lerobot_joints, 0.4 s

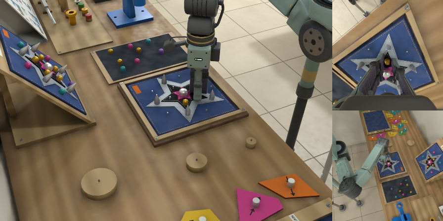R joints 85 108 -74 132 -66 89 84, 549 -81 33, 1 0 -100, 56 83 1, 19. Torso joints 573. Base. Camera 979 637 681, -32 -69 -65, -90 44 -2
{"j1.pos": 85.1, "j2.pos": 108.5, "j3.pos": -73.5, "j4.pos": 131.9, "j5.pos": -65.5, "j6.pos": 89.0, "j7.pos": 83.7, "grip.pos": 16, "t1.pos": 572.5, "forward.pos": 0.0, "left.pos": 0.0, "turn_left.pos": 0.0}

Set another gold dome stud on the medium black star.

{"j1.pos": 85.2, "j2.pos": 109.3, "j3.pos": -71.6, "j4.pos": 130.9, "j5.pos": -63.7, "j6.pos": 90.2, "j7.pos": 83.3, "grip.pos": 0, "t1.pos": 572.5, "forward.pos": -0.1, "left.pos": -0.1, "turn_left.pos": 0.0}
